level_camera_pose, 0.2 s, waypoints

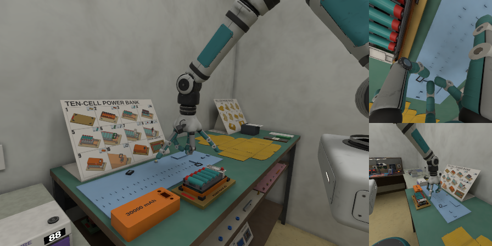R 12 221 658, -1 100 9, -36 -9 93, 16, tips 0 -16 132, 112 -37 130, 9 13 133, -9 13 132, -112 -36 130. Base. Camera 305, 1 16 99, 100 -3 0
R503555414499600509464491593016t500500500i500500500m500500500r500500500l500500500 B500500500

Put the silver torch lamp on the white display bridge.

R483555429496600505411494544016t500501500m500500499r500499500l500500501
